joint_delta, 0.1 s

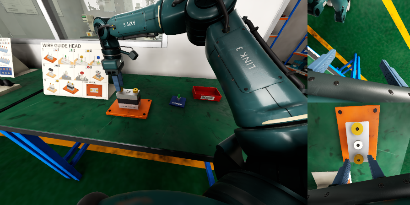R joints 128 11 -130 65 -43 82 153, 548 -100 126, 1 0 -100, -90 43 -1, 43. L joints 25 133 1 111 138 -100 16, 265 388 240, 0 0 -100, 0 100 0, 110. Torso joints 243. Base. Head -28 37. Camera 106 -41 345, 70 -37 -60, -47 -88 0

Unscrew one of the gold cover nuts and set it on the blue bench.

R494502498509497489503500 B500500500
